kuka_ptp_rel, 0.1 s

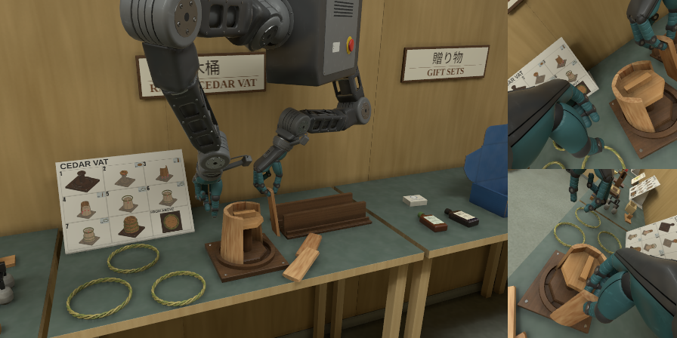R joints -14 22 -78 123 -25 -73 34, 83 73 210, -11 -7 -99, 71 70 -13, 7, tips 14 35 124, 24 57 125, 6 58 125, -10 43 55. L joints 37 99 -119 137 -54 -22 96, 139 297 228, -1 0 -100, -77 64 1, 25, tips 15 -27 124, 24 -67 125, 6 -67 125, -10 -40 66. Torso joints 746. Base. Camera -464 1096 692, 48 -81 -33, -86 -51 -1

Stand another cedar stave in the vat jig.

R: PTP_REL {A1 0.58, A2 -0.74, A3 -0.42, A4 -0.77, A5 0.09, A6 0.23, A7 -1.04}
R: GRIP(0.0)
L: PTP_REL {A1 0.02, A2 0.08, A3 0.03, A4 0.00, A5 -0.02, A6 0.08, A7 0.02}
L: GRIP(24.8)
